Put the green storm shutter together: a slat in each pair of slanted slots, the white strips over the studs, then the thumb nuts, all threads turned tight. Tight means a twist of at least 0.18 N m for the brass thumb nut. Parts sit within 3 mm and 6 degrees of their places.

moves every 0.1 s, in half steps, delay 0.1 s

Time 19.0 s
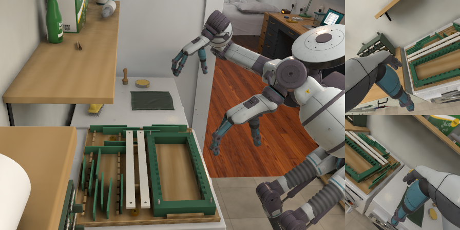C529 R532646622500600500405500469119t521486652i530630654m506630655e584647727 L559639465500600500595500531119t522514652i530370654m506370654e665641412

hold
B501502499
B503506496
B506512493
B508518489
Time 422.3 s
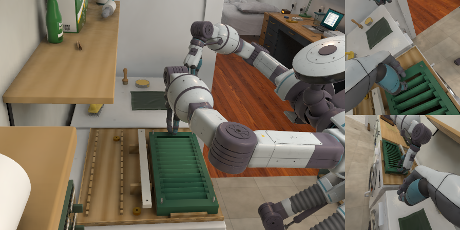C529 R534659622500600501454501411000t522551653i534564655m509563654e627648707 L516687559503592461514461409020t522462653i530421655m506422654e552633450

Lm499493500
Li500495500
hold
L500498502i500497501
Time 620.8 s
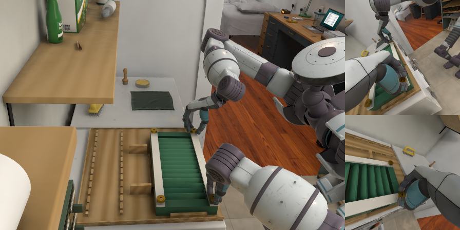C529 R538687563496600502416496554021t521537653i534578654m509579654e561622661 L549686461500600504507504400020t522462653i534425654m509419654e636651369

R502496502500448500500t500499500i500502501m500501500e547516562 L500496504498454502500t499500500i500499500m500498500
R502498504498428498500t500498500i500503500m500503500 L502496504498436502500t500501500i500498500m500498500
R499498506498418498500t500497500i500502500e587538595 L501496506500426502500i500498500m500499500
R497498506498416500500 L502498504502424502500t500500499m500501500
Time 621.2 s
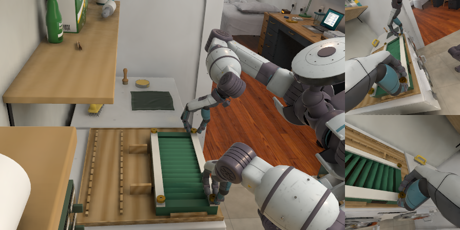C529 R538686563496600502402496520024t521536653i534580654m509581655e570625673 L548686461499600503538503408024t522464653i534423654m509418654e643650367

R498498504498416502500m500501500 L500498502502426502500m500501500
R500500502498418502500i500501500m500501500e583540566 L500500502500428502500
R498500502498420500500 L500500502500428502500
R496500502496424500500 L500500502500432502500
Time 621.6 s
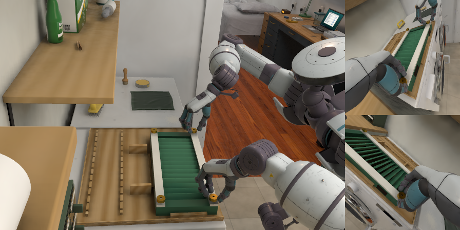C529 R537686563496600500409496459028t521533653i534582654m509583654e587634689 L548685462498600502582503442025t522465652i534421654m509418654e651649366

R496500502496428500500t500499500i500501500 L500502502498436502500e471492503
R498502502498430498500e517510510 L498502502498436500500t500501500i500498500
R498502500498430498500 L498500502498436500500t500502501i500497501m500499501
R498500500498430498500 L500500502498436500500
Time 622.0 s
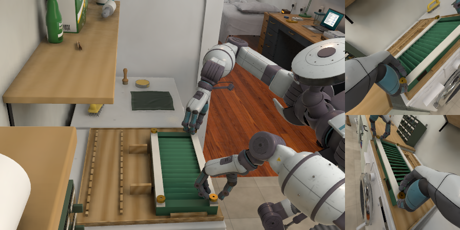C529 R537686564497600498444497417030t521533653i534583654m509583654e594638694 L548685462496600501599504488025t522465652i534421654m509418654e646647366

R498502500498430498500 L500502502496436500500i499498500
R498502502500426498500 L498502502496434500500t500501500
R498502502500424498500e451504470 L500504504496432500500e397484534
R498504500500436498500 L500504504496442500500i500499500
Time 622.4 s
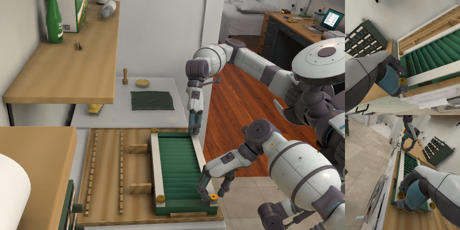C529 R537686564498600497494497400030t521533653i534583654m509583654e589640691 L548685462496600499593504536029t522467653i534418654m509417655e629646371

R500504500500452498500 L500504502496458500500
R502504500500474496500 L500504500496478498500
R500500500500492498500 L500502500498492498500
L502500500
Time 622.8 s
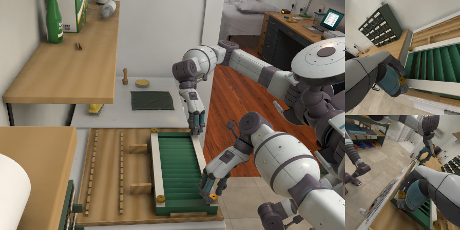C529 R537687564500600496530496405030t521533653i534583654m509583654e582641686 L547686462497600497577505564030t522467653i533417654m509417655e616644376

hold
Rt500501500m500498500
R500500498t500505500i500496500m500495500 Lt500496500i500504500
R502500498500500498500m500495500 L502500498500502500500
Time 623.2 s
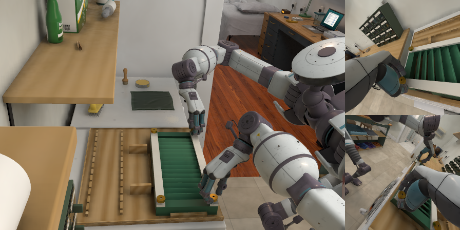C529 R537687564501600496530496405030t521533653i534583654m509583654e582641686 L548686463497600497576504564030t522467653i533417654m509416655e615644376

R502500498m500496500
R500500498500504500500i500501500m500499500 L502500498500502500500t499500500i500500501m500501499
R500500498500516500500t501508498i499498499m500496498 L500500500500514500500t500497499i500501500m500504499
R502498500500532500500t502515496i499495499m499494497e526492517 L500500500500528500500t501489497i499505498m499508497
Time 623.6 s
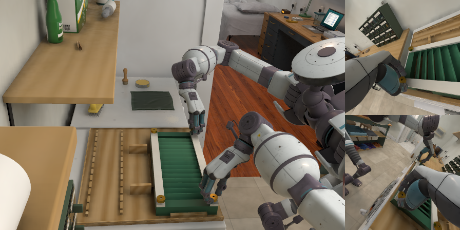C529 R537687563501600496529496404023t521536653i534580654m509578655e581641686 L548686462497600497577504563024t522464653i533421654m509417655e616644376

R504498498500552500500 L502498498500548500500t502481494i499509497m499511496
R504496498500570500500t502514496i499495499m499495498 L504498497502564500500t501484495
R504496497500576502500e547490528 L504498497502568500500t501484495m500509497
R502496496500574502500i499494499m500495499 L500498496502566500500t500484495i499506498m500510496
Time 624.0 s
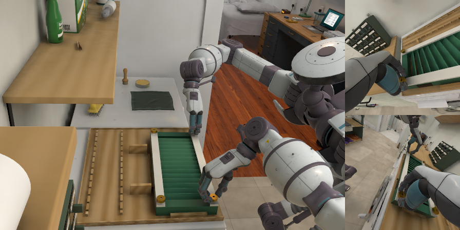C529 R537687564501600497493497400019t520538653i533578654m508576653e589640691 L548686462497600497594504534017t523459652i533424653m509420654e629646371

R502496496500572502500t503513497i500495499 L501498494502564500500e585502480
R502496496500570502500m500496499 L501498494504562500500m500510497
R502496498500570502500t503511498i500497499m500497499e496498498 L498498496504562500500t499485496i499505499m500509497
R502498498500572502500t503509498i499498499m500498499e477516489 L498498496504564500500t498486496
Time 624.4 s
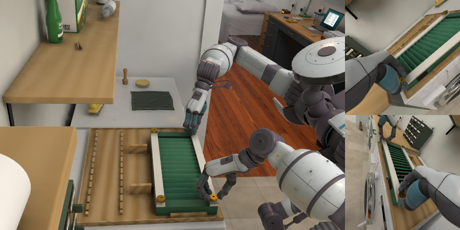C529 R537687564499600498442497418019t519538653i534577654m508576654e594638694 L549686462497600499599503486017t524460652i533425653m509420654e646647367

R502498496500574502500t503507498 L498498496502568500500i499504499m500508497
R502498496500578502500t503506498i499498499m500498499 L498500496502570500500t498487496i499503499m499507497
R500498496502580500500t503505499i500498500 L498500496502572498500t498489497i500502499m499506498
R499498494502582500500t503506499 L497500496502574498500t498490497e475500503
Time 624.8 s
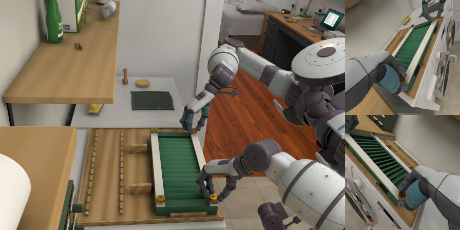C529 R538687564497600498408497461019t520538653i533579654m508577654e587638689 L549686462497600501580503440017t523460652i533425653m509420654e652649366

R500498496502584502500t503508498i500496499m500495498e410450414 L496500498502574498500m500506498
R502500496504582502500t503509498 L496500498502574498500t497491497
R500500496504578500500i499496499e417454403 L496502498502570498500i499501500m500505498
R498500496504564498500t501507499m500495499e440444416 L496502500502558498500
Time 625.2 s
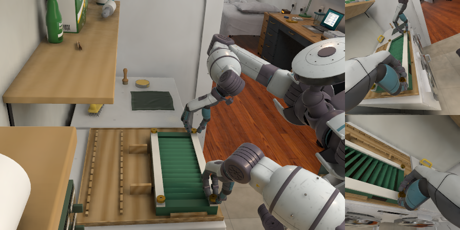C529 R538687563496600500402497521019t521539653i534578654m509578654e569631674 L549686461498600503537504407017t523461652i533425653m509420654e645650367

R500500496504546500500e461448437 L498502500500540498500t497489497i499502500
R500500498504524500500 L498500500500522498500
Rt502506499m500495499 Lt497488497i500504499m500506498
Rt502504499i500497499m500496499 Li500503499
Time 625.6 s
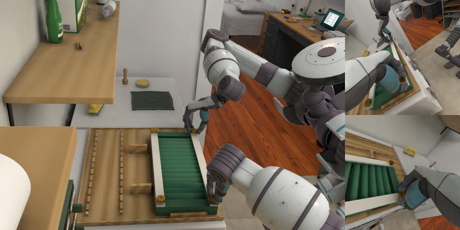C529 R538687563497600502416496554019t521539653i533578655m509578655e561622661 L549686461499600504506504400018t522461652i533425654m509420654e637651368

Rt502503499i500498499m500497499 Lt497489497
Rt501502499 L500500500500500500500t497490497
hold
hold
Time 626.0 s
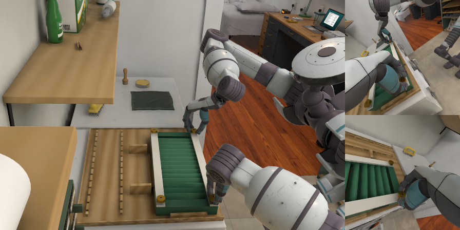C529 R538687563497600503416496554020t521538653i534579654m509578655e560622661 L549686461499600504506504400017t522461652i533425654m509420654e637651368

hold
L500500500
hold
hold
hold
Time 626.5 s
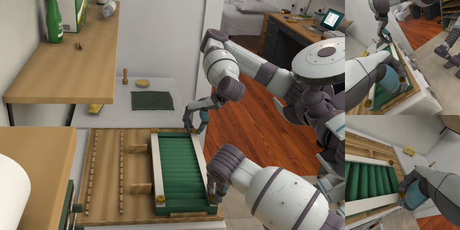C529 R538687563497600503416496554020t521538653i534579654m509578655e560622661 L549686461499600504506504400017t521461652i533425654m509420654e637651368

Li500502499
Rt500501500i500499500m500499500 L498502502t499495499i500501500m500503499
R500500498500496500500t500499500i500501500m500501500 L498502502498496498500t500501500i500499500m500501500
R500500500498482500500 L498500502500484498500m500499500
R500498500498466500500t500499500i500501500 L498498502500470500500i500499500m500499500
R502496502500444500500t500499500i500501500m500501500e551518565 L500496504500450502500t499500500i500499500m500498500
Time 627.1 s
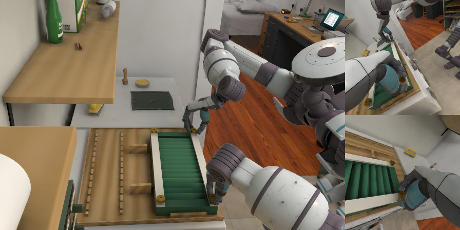C529 R538687563497600502413496549022t521537653i534579654m509579655e562622663 L549686461500600504511504401020t522463653i533424654m509419654e637651368

R500496502500426500500t500498500i500502500m500502500 L500496504500434502500t500501500i500498500m500498500
R500498504498416500500t500497500i500502500m500503500e589538593 L502496504500426502500t500501500i500497500
R500498504498414500500 L502498504500424502500
R500498504496418500500m500502500 L500500504500426502500t500501499i500499500
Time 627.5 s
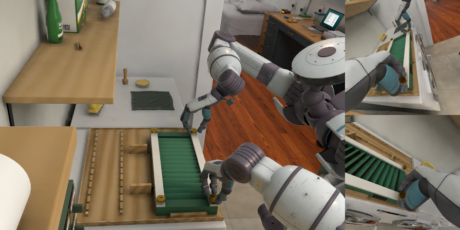C529 R538687563497600502400497500026t521535653i534581654m509581655e575628678 L548685461499600503554503416024t521464653i534422654m509417655e647650366

R498500504496420500500i500501500m500501499 L498500502500428502500
R496498502496422500500e565530548 L498500500500430502500t500501500i500499500e500490500
R496500502496426500500 L500500500500432502500
R496500502496428500500t501499500 L500500500498436502500
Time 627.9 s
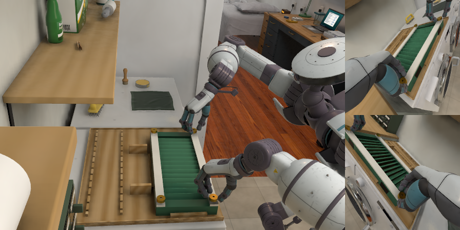C529 R537686563497600499418497443029t521534653i534582654m509583654e590636691 L548685462497600502590504456026t521465652i534421654m509417655e651649366

R498502500498430500500 L500502502498436500500i500498501
R498500500498430498500e496508498 L500502502498436500500t500501501
R498500500498430498500 L500502502498438500500i500498501e427486517
R498500500498430498500 L500502504498436500500
